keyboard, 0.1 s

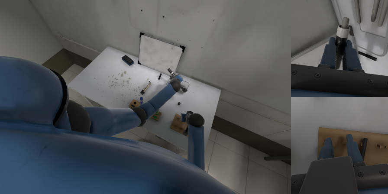R 276 787 275, 9 91 40, 98 0 -21, 30. L 243 743 587, 27 59 76, -69 67 -27, 19. Base. Camera 1604, 0 87 49, 100 0 0

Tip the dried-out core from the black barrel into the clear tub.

R> d2 r1 s23 e3 L> f2 i3 j3 x19
